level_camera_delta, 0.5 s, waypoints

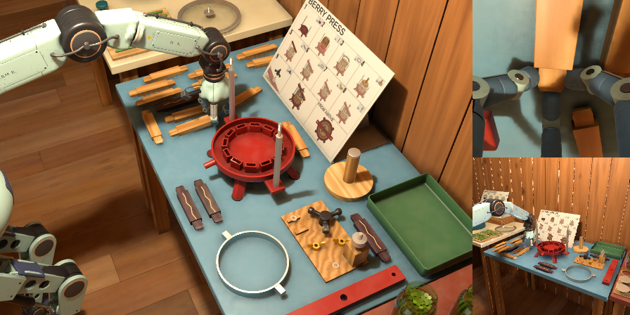R -69 1110 1195, 0 100 0, 7 0 100, 19, tips 0 -19 145, 16 12 145, -12 7 143. Base. Camera 1136, -1 73 68, 100 1 0

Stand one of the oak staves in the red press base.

R499421500500500500484t500505498i496493498m501500500
